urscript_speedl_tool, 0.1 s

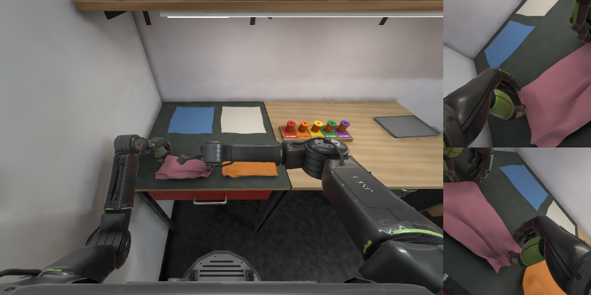R -63 563 402, 0 100 2, -24 -2 97, 27, tips 15 26 124, 21 67 125, 4 68 125, -12 69 121, -27 71 109. L -258 565 438, 0 100 2, -24 2 -97, 33, tips 15 -23 124, 21 -71 125, 4 -72 125, -13 -72 122, -28 -74 109. Base. Head 0 49. Camera 1415, 0 75 66, 100 0 0

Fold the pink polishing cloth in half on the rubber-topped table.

speedl(in_tool([0.000, -0.003, 0.023, 0.00, 0.00, 0.00]), a=5) # right
rq_move(182) # right
set_thumb([0.000, 0.000, 0.000]) # right
set_index([0.000, 0.000, 0.000]) # right
set_middle([0.000, 0.000, 0.000]) # right
set_ring([0.000, 0.000, 0.000]) # right
set_little([0.000, 0.000, 0.000]) # right
speedl(in_tool([0.000, 0.000, 0.024, 0.00, 0.00, 0.00]), a=5) # left
rq_move(165) # left
set_thumb([0.000, 0.000, 0.000]) # left
set_index([0.000, 0.000, 0.000]) # left
set_middle([0.000, 0.000, 0.000]) # left
set_ring([0.000, 0.000, 0.000]) # left
set_little([0.000, 0.000, 0.000]) # left
set_base([0.000, 0.000, 0.00])
set_head([0.00, 0.00])
